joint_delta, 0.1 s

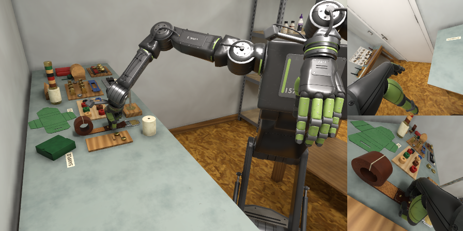R joints 47 106 -88 89 69 -71 131, 133 -722 861, -1 0 -100, -70 -71 1, 6, tips 18 31 106, 18 62 107, 6 43 74, -10 40 66, -21 39 59. L joints 115 8 -86 102 79 -95 93, 421 -64 1150, 0 0 -100, -100 0 0, 96, tips 15 12 123, 21 -106 124, 4 -106 125, -13 -107 122, -28 -104 102. Torso joints 432. Base. Camera 941 -174 1400, -85 -28 -45, -32 95 1

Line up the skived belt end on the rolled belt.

R503509513511502485494507t499493500i499507501m500500500r500500500l500500500 L500499500500500500500500 B500500500
